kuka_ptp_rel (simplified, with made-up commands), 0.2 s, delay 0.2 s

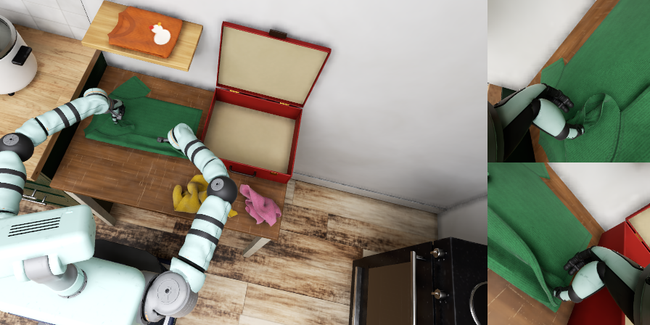R joints 96 34 -97 68 -119 63 -134, 629 -77 833, -23 0 -97, 97 0 -23, 35, tips 13 16 105, 18 63 105, 4 63 106. L joints 83 44 -77 58 93 -67 55, 673 217 837, -22 0 -97, -97 0 22, 35, tips 12 -16 105, 18 -63 105, 3 -64 106. Torso joints 211. Base. Camera 100 -298 2036, 40 -2 -92, 23 -97 12

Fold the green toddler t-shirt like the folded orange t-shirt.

R: PTP_REL {A1 0.19, A2 1.60, A3 -0.57, A4 4.20, A5 -4.11, A6 -0.85, A7 5.19}
R: GRIP(35.1)
L: PTP_REL {A1 -0.42, A2 2.13, A3 -0.51, A4 4.58, A5 -3.60, A6 1.28, A7 3.60}
L: GRIP(35.3)
